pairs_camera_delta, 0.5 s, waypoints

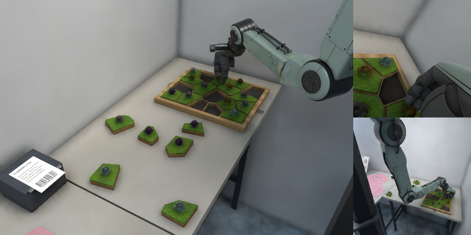R 177 -162 1277, -1 80 59, -13 -59 80, 26, tips 19 34 149, 31 79 150, 9 79 150, -13 51 70. Base. Camera 671, 2 -80 -59

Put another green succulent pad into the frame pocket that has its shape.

position x=+0 y=+1 z=+1 rotation rx=+0.0 ry=+0.0 rz=+0.0 grip=+12 thumb thumb_x=+0 thumb_y=-8 thumb_z=+0 index index_x=+0 index_y=+6 index_z=+0 middle middle_x=+0 middle_y=+6 middle_z=+0 ring ring_x=+0 ring_y=-1 ring_z=+2
